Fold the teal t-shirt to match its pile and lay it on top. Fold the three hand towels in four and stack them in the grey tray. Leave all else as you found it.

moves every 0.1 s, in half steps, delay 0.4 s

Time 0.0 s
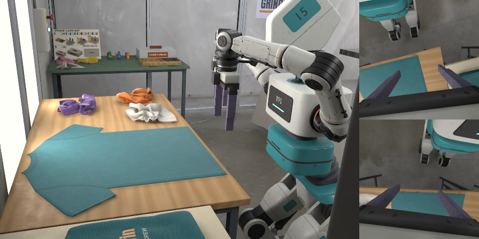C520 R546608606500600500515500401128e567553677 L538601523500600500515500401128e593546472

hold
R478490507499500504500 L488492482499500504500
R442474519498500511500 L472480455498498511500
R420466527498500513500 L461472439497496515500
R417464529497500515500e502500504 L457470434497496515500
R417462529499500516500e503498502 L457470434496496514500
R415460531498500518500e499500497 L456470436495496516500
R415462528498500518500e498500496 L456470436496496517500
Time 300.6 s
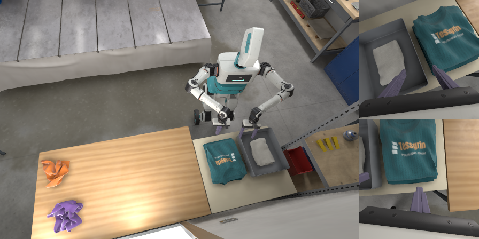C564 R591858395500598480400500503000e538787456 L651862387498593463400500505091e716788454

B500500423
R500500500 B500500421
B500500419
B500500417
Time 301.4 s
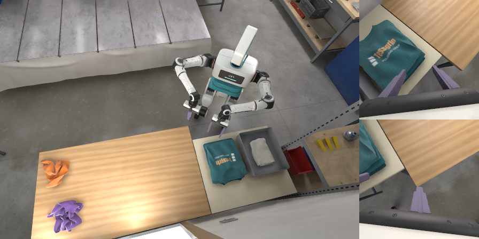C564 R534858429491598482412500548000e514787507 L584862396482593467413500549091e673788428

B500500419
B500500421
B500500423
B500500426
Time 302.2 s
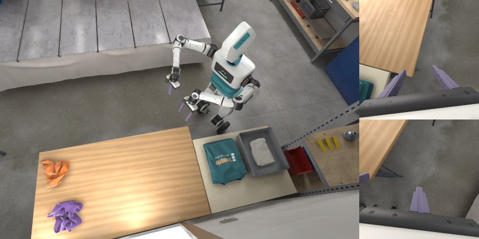C564 R495858495483598489448500586000e518787577 L521862441468593481449500586091e611788425

B500500447
B500500451
R501500498 B500500457
L501500498 B500500463
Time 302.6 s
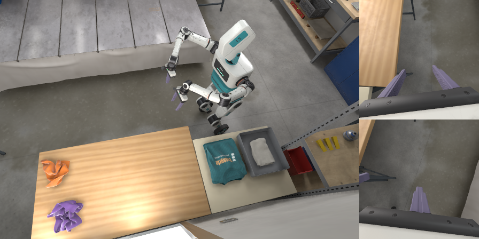C564 R490858524481598493466500594000e529787599 L505862466465593487467500594091e590788432

B500500469
B500500475
B500500482
R499500497500498500500 L501500498 B500500489
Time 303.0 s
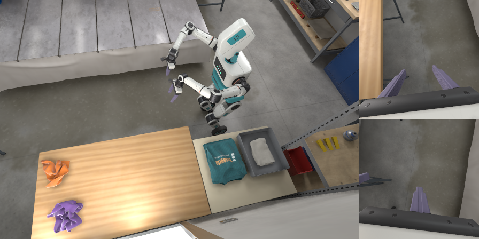C564 R490858544480598495479500598000e538787613 L497862484463593492480500598091e576788439

B500500495
L499500497
hold
hold
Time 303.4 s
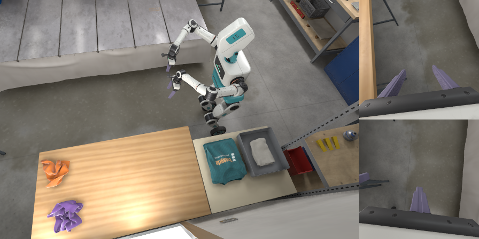C564 R491858552480598496484500599000e543787619 L495862492463593494486500599091e571788442

hold
R506492501500500504510 L511490493499500502496
R513482501499498506512 L523478484500498504489
R521470500498498511500 L537466476500496504500
R525462501499498513520 L548458470499496506482
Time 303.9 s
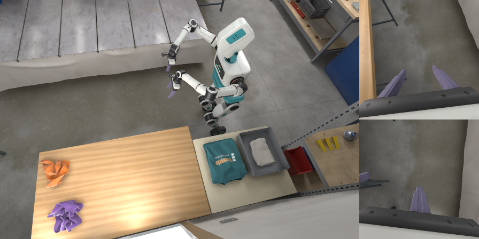C564 R491858552480598496484500599000e543787619 L494862492463593495486500599091e571788442

R528460500498498515500 L551454467499496506500
R530460501496496514511 L551454467499496506490
R529460503496496514500 L551454467499496506500
R527460502498498515508 L551454467499496506492
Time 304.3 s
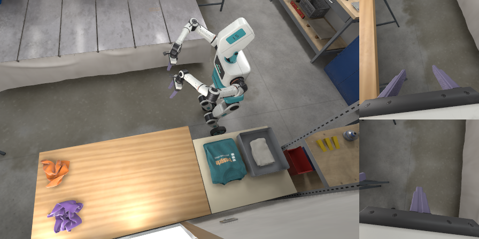C564 R494854552474596495483500599006e547784623 L501857488460591494484500599087e577783435

R528460500498498515500 L552454466499496506500
R530460501496496514508 L552456466499496506493
R527460502496496514500 L551456467499496506500
R527462502499498513504e523482516 L550456469497496505497e553482473
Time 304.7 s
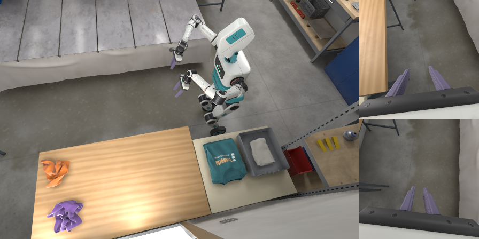C564 R501845553463593492481500598036e552781629 L512846481455589492482500598058e588778425

R522470501498498511500 L541464473498496503500e544484480
R516478500498498508500 L529476482499498502500
R506490501 L512488491
hold
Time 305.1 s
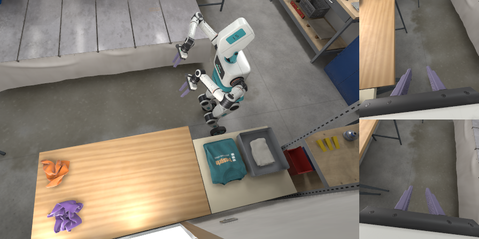C564 R507836553452587489478500598048e557778634 L524836474450586490479500598048e600774417

R500500500 L500500500
hold
hold
hold
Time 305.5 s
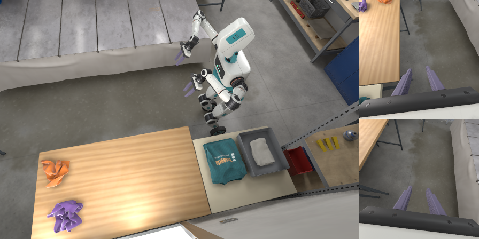C564 R510832553448585488477500597048e558777635 L529832470448585488478500598048e604773415

B501500500
B504500500
B508500500
B513500500
B517500500
B521500500
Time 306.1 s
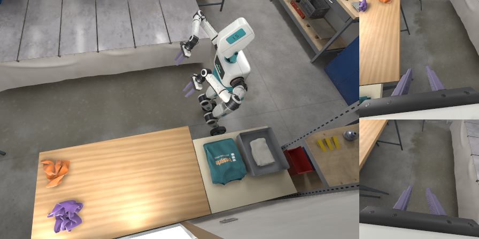C564 R510832553448585488477500597048e558777635 L529831470449585488478500598048e604773415

B525500500
B529500499
B533500499
B537500500
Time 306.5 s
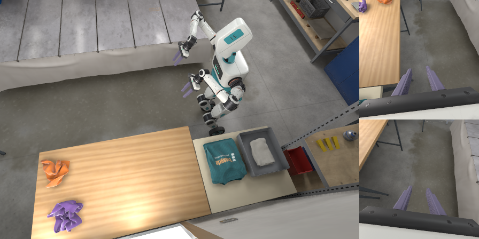C564 R503832552448585488477500597048e551777634 L523832469449585488478500598048e597773413

B541500500
B544500499
B547500499
B551500500
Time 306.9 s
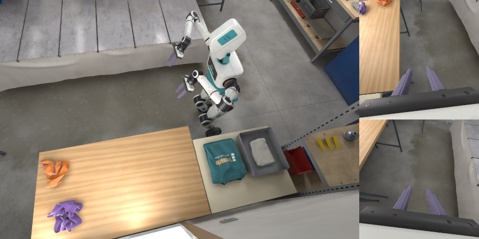C564 R490832549448585488477500597048e537777630 L509831466449585488478500598048e582773410

B554500500
B557500499
B559500499
B562500499
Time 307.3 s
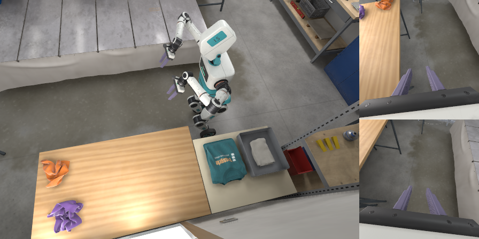C564 R474832545448585488478500597048e523777627 L493832463449585489478500598048e568773407

B564500500
B566500500
B568500499
B570500499
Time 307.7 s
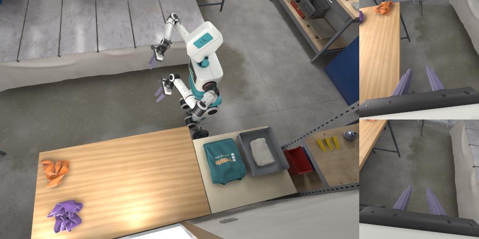C564 R449832540448585488478500598048e498777622 L468832457449585489478500598048e543773401

B571500499
B572500499
B573500499
B574500499
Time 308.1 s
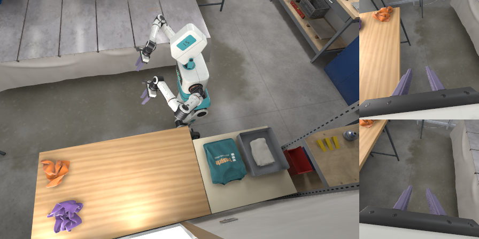C564 R417832533448585488478500598048e463777614 L436831450449585489479500598048e507773393

B574500499
B575500499
B575500500
B574500500
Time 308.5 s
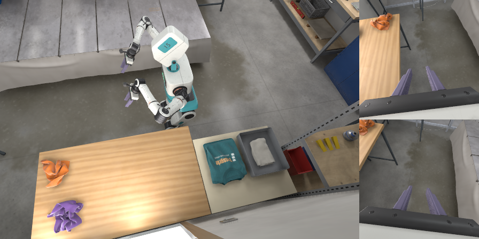C564 R386832526448585488478500598048e431777607 L404832443449585489479500598048e475773386

B573500499
L500500500499500502500 B572500499
L500500500 B571500499
B570500499
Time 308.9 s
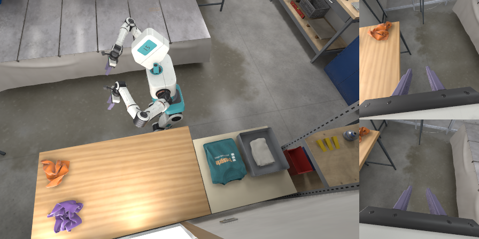C564 R353832519448585488478500598048e399777600 L371832436449585489479500598048e442773379

B569500499
B567500499
B564500500
B562500500
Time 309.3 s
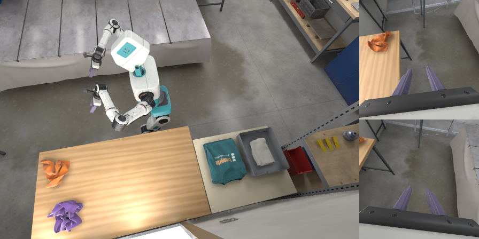C564 R322832513448585489479500598048e368777593 L340832430448585489479500598048e411773373

B560499499
B558499499
B555500499
B551501500
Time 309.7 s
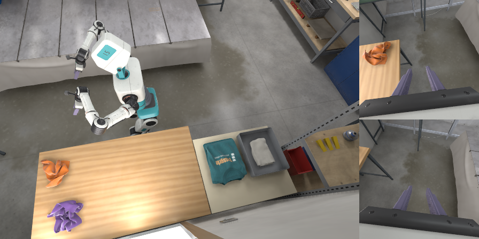C564 R297832508448585489479500598048e347777589 L315832424448585489479500598048e389773368

B548500500
B545500500
B542500499
B538500499
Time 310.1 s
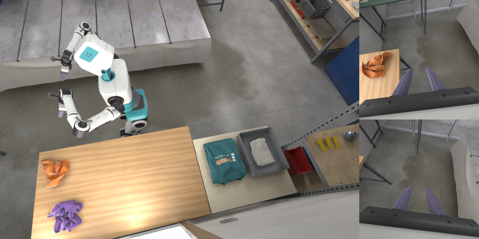C564 R269832502448585489479500598048e317777583 L286832419448585489480500598048e358773362

B534500500
B530500500
B526500500
B522500499
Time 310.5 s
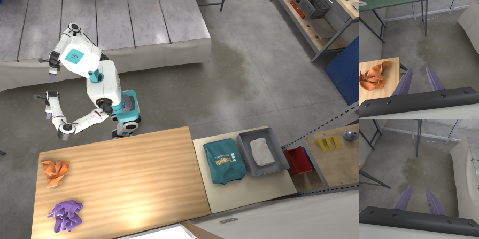C564 R252832499448585489479500598048e302777580 L269832415448585489480500598048e344773359

B517500499
B513500500
B509500500
B505500500
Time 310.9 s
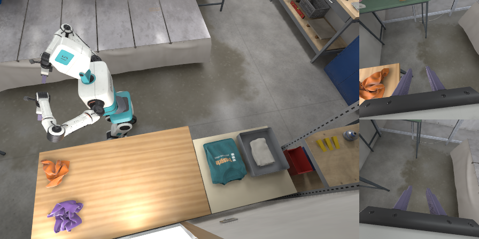C564 R239832496448585489479500598048e289777577 L256832413448585489480500598048e330773356

B502500501
B501500506
B501500512
B502500519
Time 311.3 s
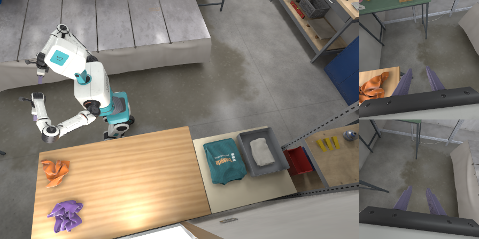C564 R232832495448585489479500598048e283777576 L250832411448585489480500598048e324773355

B503500526
R499500497 L501500498 B504500532
B505500538
B505500545
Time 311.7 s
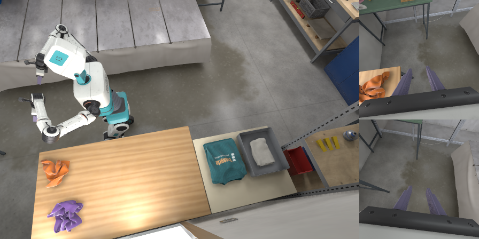C564 R232832492448585488478500597048e281777574 L251832409448585488478500598048e326773354

B505500550
L501500498500498500500 B506500555
B507501560
B507501565
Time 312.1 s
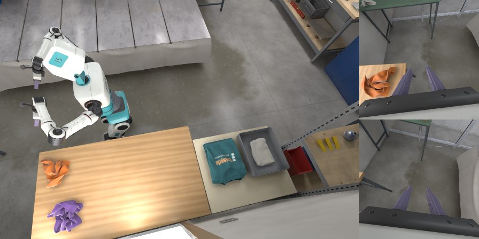C564 R228832477450585482467500594048e266777562 L257832397450585482467500595048e340773350

R501500498 B508500569
B508500572
B508501575
B509501578
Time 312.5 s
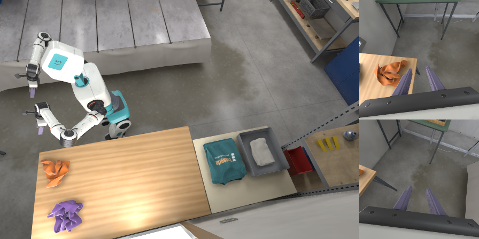C564 R227832453454585474451500587048e248777543 L269832379454585474451500587048e360773348

B509501581
B509500582
R500500500 B509500582
B509501583
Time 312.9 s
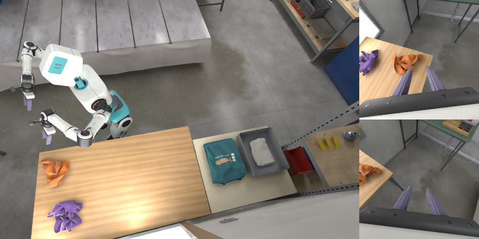C564 R230832427460585465435500576048e236777522 L286832363460585465435500576048e378773349

R501500498 B509501583
L503500499 B509501583
B509501581
B509501579
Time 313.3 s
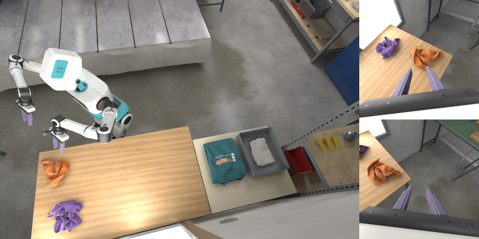C564 R244832391471585456416500555048e222777480 L315832345471585455416500554048e411773359

B509500577
B508500574
B507500571
B507501567
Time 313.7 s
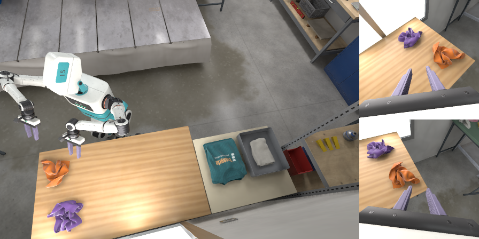C564 R265832364483585450405500532048e221777444 L346832337483585449405500531048e434773375

L500500500 B507501563
R498500499 B507500558
R497500501 L498500499 B506500553
B505500547
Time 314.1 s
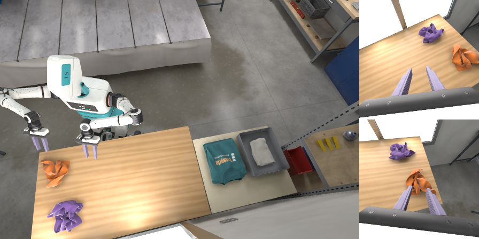C564 R288832344495585447400500510048e227777413 L373832337495585447400500509048e451773393

B504500541
B504500535
B504500530
L498500499 B503500523
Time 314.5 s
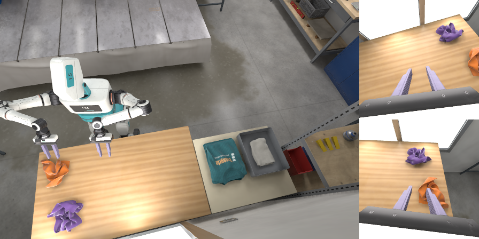C564 R309832333504585447400500492048e236777391 L393832340504585447400500492048e460773408

B502500516
R497498501 L497500501 B501500509
hold
hold
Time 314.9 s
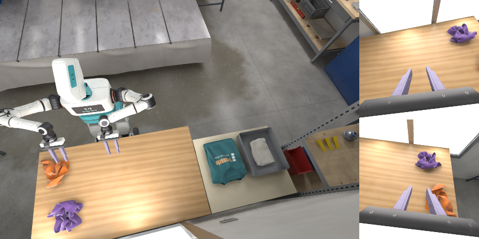C564 R321832329509585448401500483048e241777382 L404832343509585448402500482048e464773416

hold
hold
hold
B501500494
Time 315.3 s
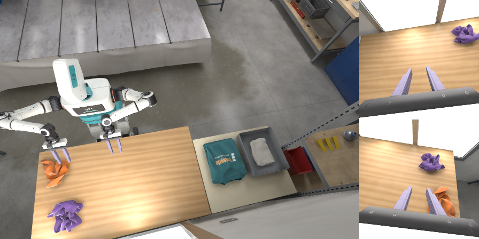C564 R325832327511585448402500480048e244777378 L408832345511585448402500479048e465773419

B502500479
R498500499 L498500499 B504500461
R496500500 L497500498 B506500447
B508499440
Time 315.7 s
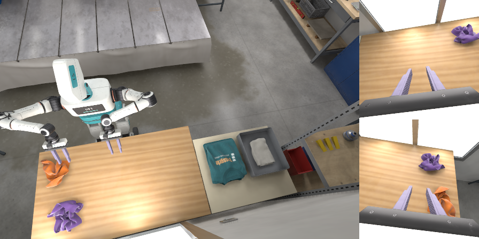C564 R324831327511585448402500480048e244777378 L408832345511585448402500479048e464773419

L498500499 B508499438
B507500443
B505500454
B503500470
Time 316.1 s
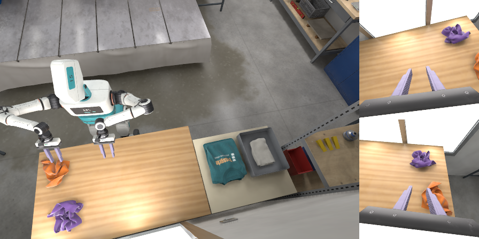C564 R305831330503585447400500495048e233778393 L390832334503585447400500495048e458773398

L502500501 B501500487
R503500499 L504500500
L504500500
hold
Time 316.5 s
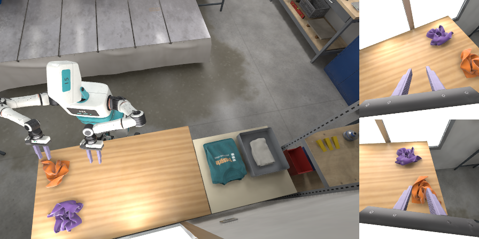C564 R288831335496585447400500509048e226778407 L373832326496585447400500509048e449773380

hold
R492500491501502498500 L483508506502498501500
R484500479501504494500 L465516512505496503500
R473504466503506490500 L443526518509494505500
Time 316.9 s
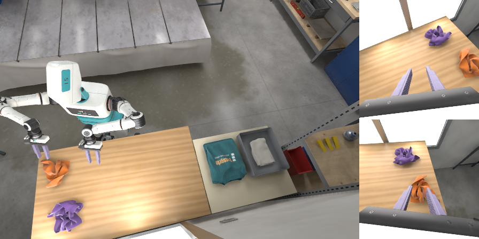C564 R288831335495585447400500509048e226777407 L373832327495585447400500509048e449773380

R467508458506508490500 L430532521509492508500
R464510454507510488500 L424536523511490509500
R464512454506512485500 L423538525511492509500e434494471
R466514455506512485500 L423538525511494509500
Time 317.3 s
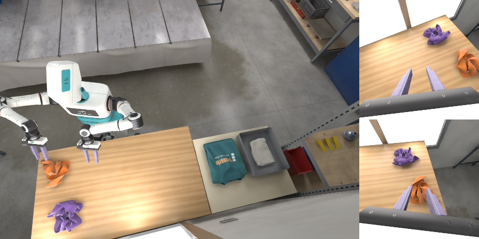C564 R286831332497585448401503512048e225779407 L368834328495586449400499507048e446772378

R469516454508514486500 L422538522511492509500
R474520453510516487500 L424540518509492508500
R476524454510518487500 L424540516508494507500
R480524456510520487500 L425540514508496507500
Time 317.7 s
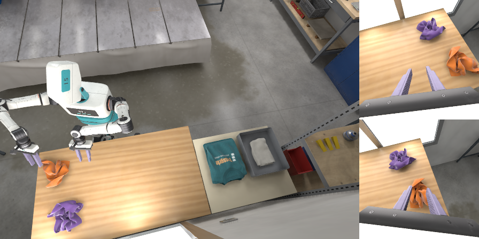C564 R277834320502589454403513521048e224784405 L349843334493590457400492499048e428771369

R483526458511522485500e521506468 L427540511509496505500
R489532459513524486500e525506466 L431540506510496503500
R492538463513524489500e529508462 L435538504508498502500
R496542467512526491500 L440536504506498501500
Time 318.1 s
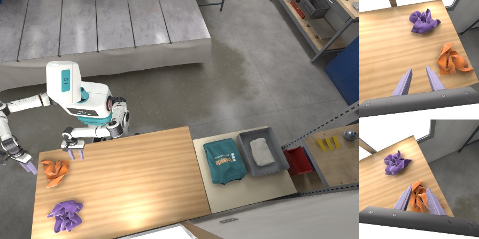C564 R272839310506592461409521535048e227786399 L332852338491592463401487493048e412775363

R498546471512526491500 L444534504506498501500
R502552473514526492500 L448532502506498501500
R502556476513526494500 L452532500505498503500
R504556477512528495500 L457530498503498502500
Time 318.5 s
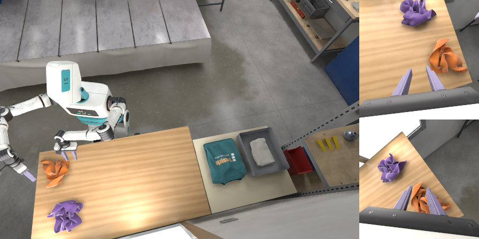C564 R270846303508595469418524552048e232787393 L319860339490594468401487490048e401779361

R505554480513528498500 L460528497503498502500
R505546484509522501500 L470522496
R504532489504514500500 L481516496502500501500
R503516495503508499500 L489506498
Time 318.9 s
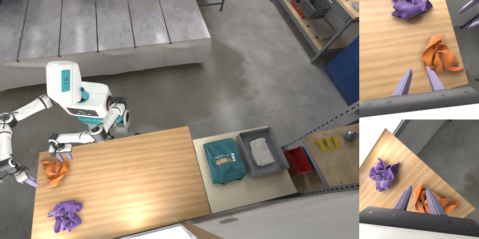C564 R270858297508597477432522570048e239792384 L308867339490596472402486487048e389785360

hold
R500500500
hold
L498500499
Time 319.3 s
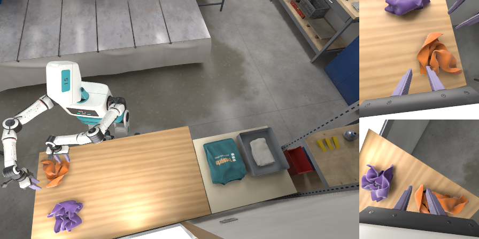C564 R271867294506598482443518580048e246796378 L302871338490596474402486487048e382790360

R497496501498502499500 L491508504499504497500
R495494501498504499500 L484518507499506495500
L488514505498504496500e485524498
R498498499 Le503542488
L503500499500500500500e507556483
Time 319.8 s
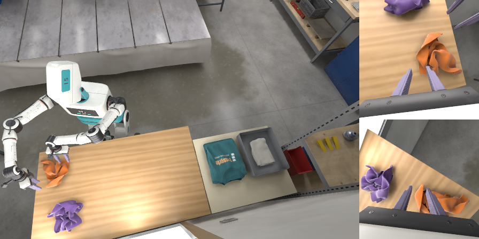C564 R271867294506598482444518581048e246797378 L301872339490596474402487488048e381791361

Le511560485
Le506558490
R496492502499506497500 L489516503498504496500e488548500
R491482504498512492500 L476538505496508491500
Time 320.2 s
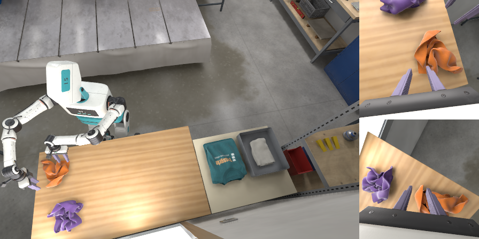C564 R271866294506598482445518581048e245796378 L299874339492596474401489490048e380799359

R485472505495514488500 L473552507497508489500
R484464504495516485500 L480558502500506493500
R487458506494518483500 L490562494500502496500
R488454509492518482500 L494550490502500497500e488538509
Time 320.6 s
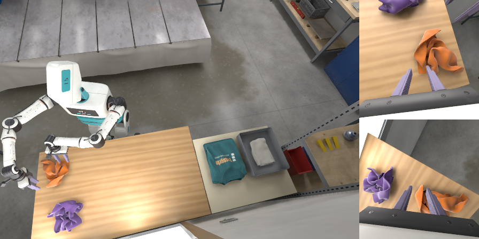C564 R270864294508598481449520584048e244796379 L297878340494596473401492493048e376809359

R492466507495514485500 L499524495
R496486502 L500506500
L500500500
hold
